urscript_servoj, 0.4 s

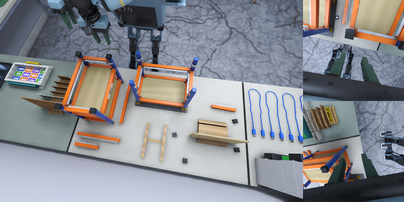R joints 153 65 -95 139 -68 95 -17, 331 -255 329, 21 -1 -98, -98 -2 -21, 39. L joints 150 2 -104 87 -53 81 79, 416 -61 328, 1 0 -100, 2 -100 0, 39. Torso joints 435. Base. Camera 852 276 834, -33 -11 -94, -18 98 -5
servoj([2.6709, 1.1280, -1.6650, 2.4184, -1.1813, 1.6517, -0.3000]) # right
rq_move(164) # right
servoj([2.6207, 0.0315, -1.8205, 1.5244, -0.9182, 1.4186, 1.3781]) # left
rq_move(165) # left
set_torso([0.435])
set_base([0.000, 0.000, 0.0000])

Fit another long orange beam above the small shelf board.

servoj([2.6716, 1.1271, -1.6645, 2.4192, -1.1805, 1.6516, -0.2984]) # right
servoj([2.6337, 0.0503, -1.8376, 1.6180, -0.9625, 1.3514, 1.4355]) # left
rq_move(179) # left
